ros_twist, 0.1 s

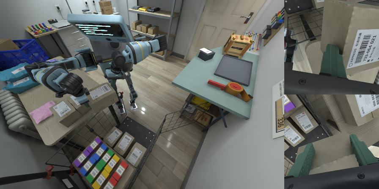R 480 -314 973, -25 -11 -96, -94 -21 27, 65. L 428 -122 982, 4 -40 -92, 13 -91 40, 0. Base. Camera 974 -124 1490, -59 25 -77, 40 91 -2

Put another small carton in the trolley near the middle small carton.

right_twist: {linear: {x: 0.000, y: 0.000, z: 0.000}, angular: {x: 0.00, y: 0.00, z: 0.00}}
right_gripper: {position: 0.065}
left_twist: {linear: {x: 0.000, y: 0.000, z: 0.000}, angular: {x: 0.00, y: 0.00, z: 0.00}}
left_gripper: {position: 0.000}
cmd_vel: {linear: {x: 0.005, y: 0.009}, angular: {z: 0.08}}
